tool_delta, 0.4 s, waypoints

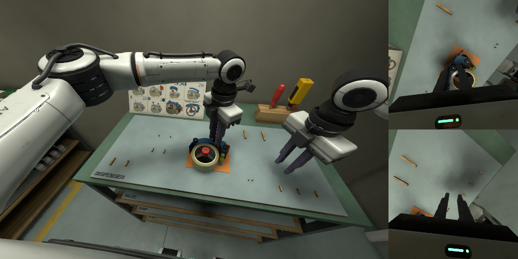R 286 372 208, 0 100 -1, 30 0 -96, 27. L 80 373 320, 0 100 1, 48 1 -88, 25. Base. Head 8 45. Camera 465, 0 71 70, 100 0 0

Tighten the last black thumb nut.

R500500500 L500500500500499399500 B500500500
